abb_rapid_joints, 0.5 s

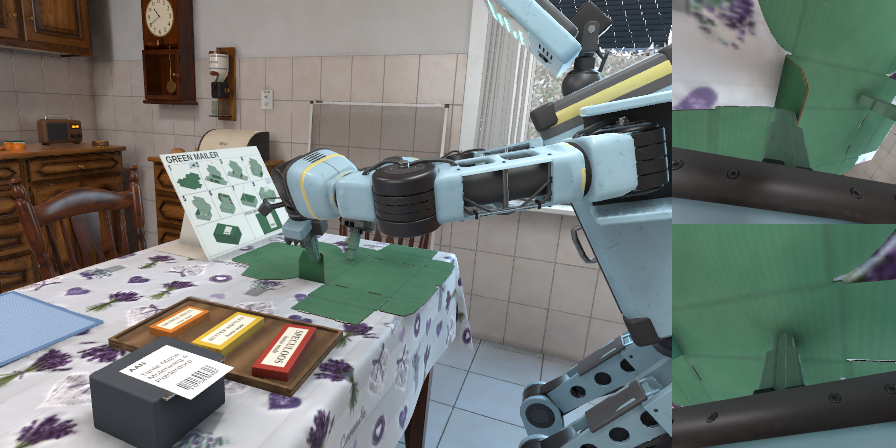R joints 101 20 -79 69 -96 71 -130, 609 -55 16, 4 34 -94, -7 -94 -34, 0. L joints 106 31 -79 68 -80 76 -152, 622 154 73, -2 -44 -90, -8 -90 44, 0. Torso joints 369. Base. Camera 201 1068 394, 36 -90 -24, -92 -38 3
T_ROB_R: MoveAbsJ [100.6,19.6,-79.4,69.2,-96.1,71.2,-129.7], vmax, fine, tool0;
T_ROB_R: g_MoveTo 0.0;
T_ROB_L: MoveAbsJ [105.9,31.4,-78.7,68.2,-80.1,75.9,-151.9], vmax, fine, tool0;
T_ROB_L: g_MoveTo 0.0;
Set_torso [369.4];
Set_base [0.0,0.0,0.0];

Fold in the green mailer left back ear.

T_ROB_R: MoveAbsJ [100.4,19.2,-79.8,68.6,-96.2,71.4,-129.8], vmax, fine, tool0;
T_ROB_L: MoveAbsJ [103.3,24.4,-80.5,66.3,-83.7,71.4,-147.8], vmax, fine, tool0;
T_ROB_L: g_MoveTo 0.4;
Set_base [0.0,-0.1,0.0];
